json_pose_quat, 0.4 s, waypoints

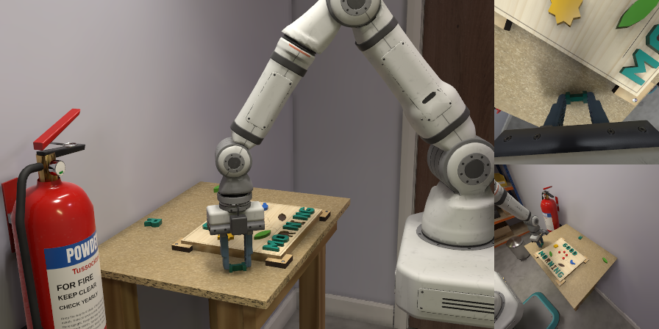R 490 176 20, 0 0 -100, -87 -49 0, 35. Base. Camera 92 1282 579, 30 -91 -29, -95 -31 -3
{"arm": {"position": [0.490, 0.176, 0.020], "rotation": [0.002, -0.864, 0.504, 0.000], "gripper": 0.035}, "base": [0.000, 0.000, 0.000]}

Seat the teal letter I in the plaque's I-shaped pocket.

{"arm": {"position": [0.484, 0.158, 0.054], "rotation": [0.002, -0.850, 0.526, 0.000], "gripper": 0.000}}
